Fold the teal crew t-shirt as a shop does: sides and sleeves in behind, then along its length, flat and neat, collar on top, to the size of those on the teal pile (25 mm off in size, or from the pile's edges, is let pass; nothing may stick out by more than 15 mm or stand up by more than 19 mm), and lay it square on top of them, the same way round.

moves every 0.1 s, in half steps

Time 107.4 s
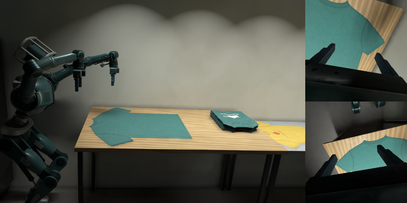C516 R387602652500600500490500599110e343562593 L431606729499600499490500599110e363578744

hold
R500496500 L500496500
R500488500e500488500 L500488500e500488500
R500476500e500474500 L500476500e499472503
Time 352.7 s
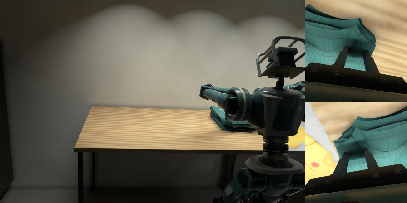C516 R699655703499600510401500489042e761577661 L654653698499599510401500490042e595591648

R500506500 L500506500
hold
hold
R501500497 L501500497
R500500496 L500500496
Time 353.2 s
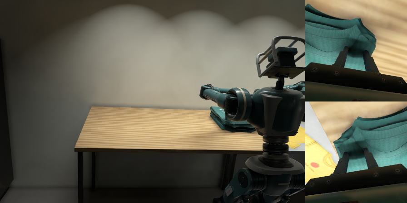C516 R699655703499600510401500489042e761577661 L654654698499599510401500490042e595592648

R502500493 L500500494
R501500491 L500500494
R501500491 L502500493
hold
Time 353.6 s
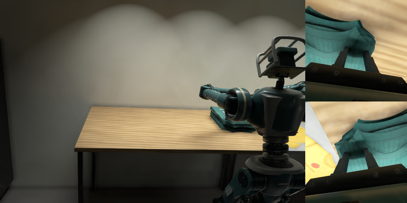C516 R699655701499600510401500489042e762577660 L654654697499599511401500490042e594592648

L499502498
hold
hold
hold
R500504500 L500502500
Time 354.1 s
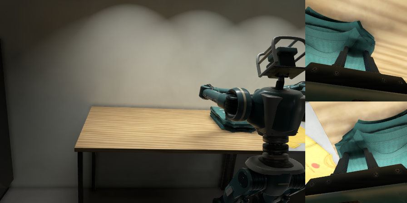C516 R699655701499600510401500489042e762577660 L654654696499599511401500490042e594592648

R500508500 L500506500
hold
hold
L501502497
R501502497
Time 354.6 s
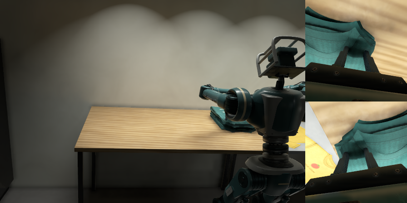C516 R699656701499600510401500489042e762577660 L654654696499599511401500490042e594592648

R500502496 L500502496
R502502493 L500502494
R501502491 L499502492
R503502490 L501500491
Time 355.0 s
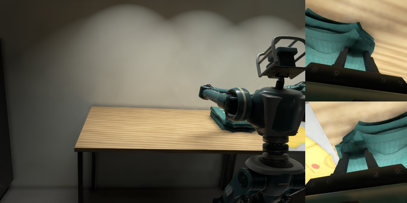C516 R699656700499600510401500489042e762577660 L654655695499599511401500490042e593592648

R502500493
hold
L500502500
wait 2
R499502498 L501502497
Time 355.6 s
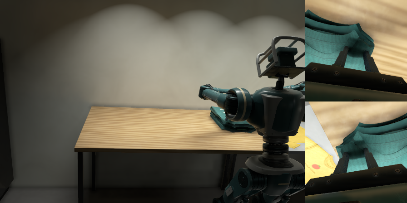C516 R700656699499600510401500489042e763577660 L654654695499599511401500490042e593592648

L501504497
R502502495 L500504496
R503502490 L500502494
R503502490 L501502491
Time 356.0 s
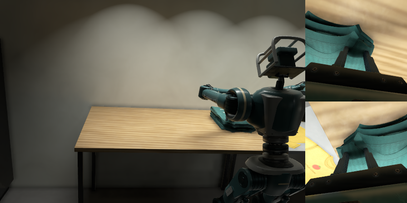C516 R700656698499600510401500489042e764577659 L654655694499599511401500490042e593592648

R502502493
hold
R501500497
R501498497 L499498498
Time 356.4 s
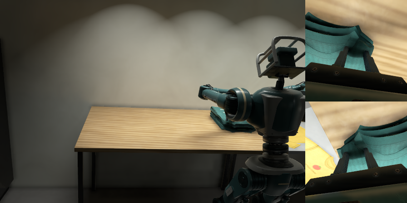C516 R700656697499600510401500489042e764577659 L654655693499599511400500490042e592592648

R499492498 L499492498
R500486500 L499486498
R500480500 L500480500
R500476500 L500476500
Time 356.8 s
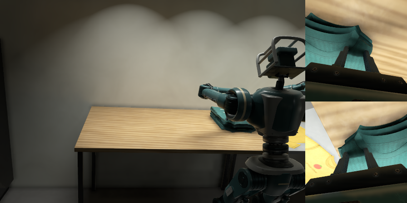C516 R700653697499600509401500489042e764576659 L654651693499599510401500490042e592591648

R500472500 L501472502
R500466500e502480495 L501468502
R500466500e499480496 L500466500
R500478500 L500478500
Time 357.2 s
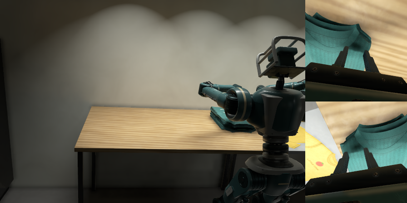C516 R700646697499600510401500489042e765572658 L654645693499599511401500490042e592587648

L500492500
L500498500498500501500
L500500500
hold
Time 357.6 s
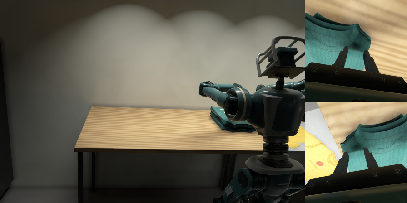C516 R700646697499600510401500489042e765572658 L654645693499600510401500490042e592587648

R500498500500500500505 L500498500500500500505
R499486498502498499500 L499486498502502499500
R501472497503494501507 L499472496502506499512
R502460495503492501500 L498462494502508499500
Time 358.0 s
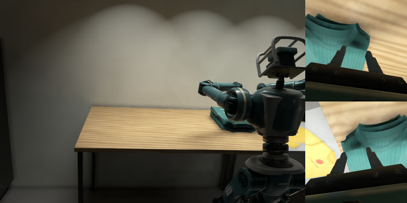C516 R700642697498599511401500487054e766571657 L654641693500599511400500493054e591585647

R502456495503490501509 L500456494504510500508
R502450495504488500500 L500450494504510500500
R502446493504488500509 L497444493504512500509
R502440493503488501500 L497442493504512499500
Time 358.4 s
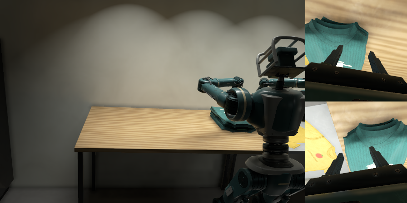C516 R700631696497599513402500479071e769567654 L654630691501599514400501501071e589580646

R502438493503488501510e509474484 L497440493504512499510
R503438492504488500500 L500436494504514500500e495462491
R503436492504486500510 L499436492503514501510
R502436493505486502500 L499436492504512500500
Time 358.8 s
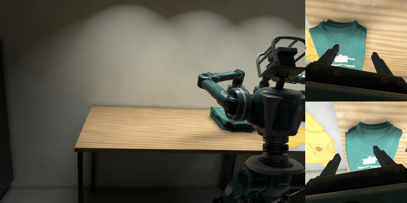C516 R701617694494599516405500469090e771562651 L653616689502599517401501510090e588573645

R502438493503488501509 L497440493504512499509
R502442493503488501500 L497442493504512500500
R502444493504488500507 L497444493504512500507
R504448494504488500500 L500448494503512501500
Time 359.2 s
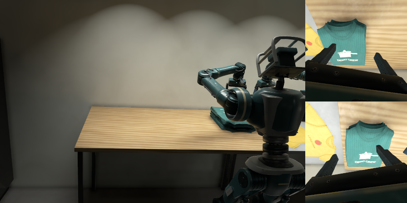C516 R701605693492598519408500461106e772559648 L653604688504598520402500519105e587567643

R502452495503490501505 L500452494502510499504
R500460496503492501500 L500458496502508499500
R500466496503494501500e501484491 L499466496502506499500
R501480497500496500500 L499480498502504499500
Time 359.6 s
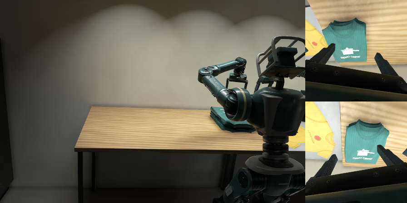C516 R702596692490598520410500456110e773556646 L653596687506598521403500525109e587563641

hold
hold
hold
hold
hold
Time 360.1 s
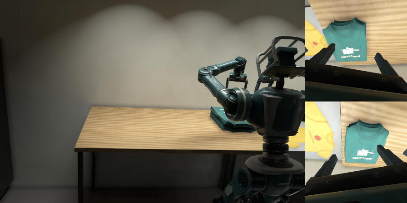C516 R702596692490598519411500455110e773556646 L653595687506598521403500525109e587563641

R497510525504502500495 L496510523503498501495
R494520550507506502487 L495520547506494500488
R494528567508508503500 L493530565508492499500
R495530575510510505492 L490532573511490500491
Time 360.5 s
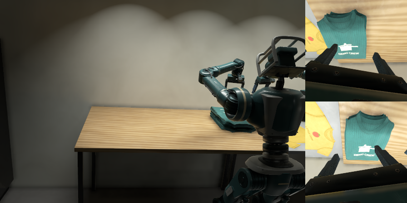C516 R701601702490597524409501459093e770557649 L651600697505597526402500521093e588565643

R493534580512512504500 L489534577513488499500
R492538585514512503490e473512524 L489538582514488499490
R491542587514514503500e472512522 L488542586516488498500
R492542589515514505488 L488544586517486500489
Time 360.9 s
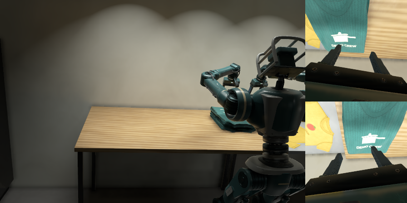C516 R699609720490594534405502468075e765560654 L649608714503593535401499512075e592570645

R494546588517514504500 L490546583517486500500
R495548586517514504488 L490548583516486498488
R493550582517516504500 L491550581516484498500
R492550578517516506488 L489550575517484500488
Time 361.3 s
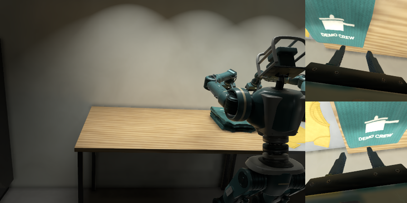C516 R698620738492589545402502479054e757566660 L647619732499589545400499501054e600576649

R494550573517516506500 L491550570519486499500
R495550569517514504492 L491550566519486499493
R494548560517512504500 L495550558516488498500
R495548553515510505500 L495548553516490498500
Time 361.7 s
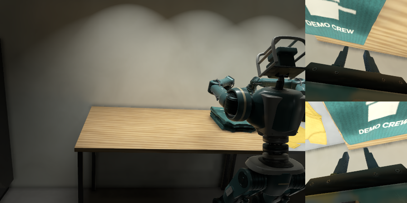C516 R696630751494583555401500488042e750573664 L645629745495583555400500491042e608583651

R497546546514506503500 L495546547515494501500
R495544543513502501500 L497544542515498501500
R495540536511500502500 L499542535513500501500
R496538529509500501500 L498538529511500502500
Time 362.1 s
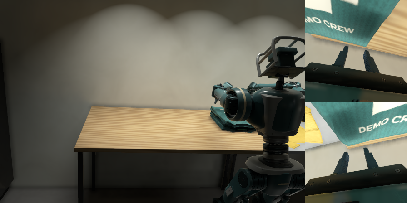C516 R696639760493578562401500490042e745580667 L644638753493577563401500489042e615590651

R498534522509500501500 L499532524511500502500
R498530518509500501500 L498530518509500501500
R500532511 L500534511
R500538504 L500538504502500499500
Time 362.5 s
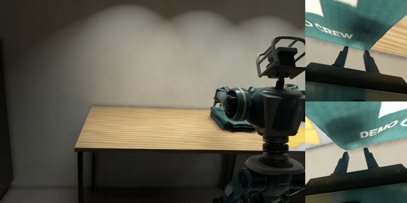C516 R695646763493575566401500490042e742585668 L644646756493574567401500489042e620595651

R501536502 L500536500
R500530500 L497530499
R500522500 L500522500
R500518500 L502516499
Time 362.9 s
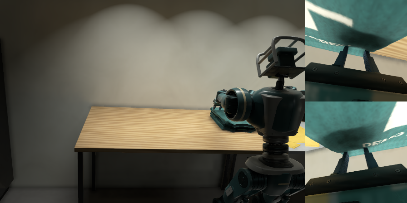C516 R695653763493575566401500490042e741589668 L644651756493574567401500489042e622599650

hold
R500500500 L500500500
R500486500 L500488500
R500474500 L500474500
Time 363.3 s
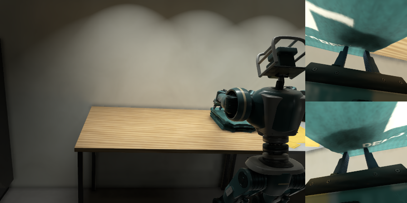C516 R695651763493575566401500490042e741589668 L644650756493574567401500490042e622599650

R500462500 L498462501
R500458496 L499460496
R504466477496500500500e516466498 L502468478494500500500
R503480458489500500500 L506480455489500498500
